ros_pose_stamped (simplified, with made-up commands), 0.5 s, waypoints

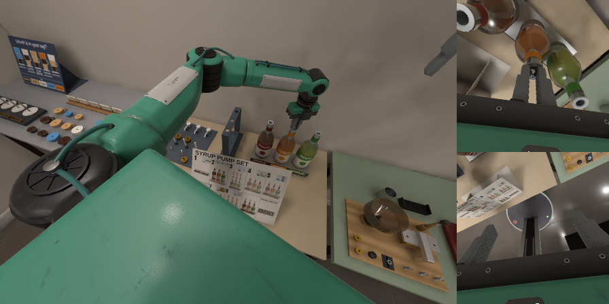R 485 -127 710, 0 0 -100, 0 -100 0, 110. L 704 96 305, 0 -1 -100, 71 -70 1, 10. Base. Head 35 54. Camera 116 41 830, 47 33 -82, 57 -82 0
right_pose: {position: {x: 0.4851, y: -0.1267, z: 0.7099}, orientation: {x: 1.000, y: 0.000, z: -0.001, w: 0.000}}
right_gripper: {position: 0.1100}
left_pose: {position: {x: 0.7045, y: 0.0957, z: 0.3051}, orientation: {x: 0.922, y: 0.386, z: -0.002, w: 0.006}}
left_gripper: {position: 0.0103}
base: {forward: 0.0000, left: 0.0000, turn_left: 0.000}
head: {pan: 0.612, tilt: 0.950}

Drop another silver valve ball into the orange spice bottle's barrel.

right_pose: {position: {x: 0.4855, y: -0.1268, z: 0.7097}, orientation: {x: 1.000, y: 0.000, z: -0.001, w: 0.000}}
left_pose: {position: {x: 0.7045, y: 0.0958, z: 0.3059}, orientation: {x: 0.922, y: 0.386, z: -0.003, w: 0.007}}
left_gripper: {position: 0.0283}
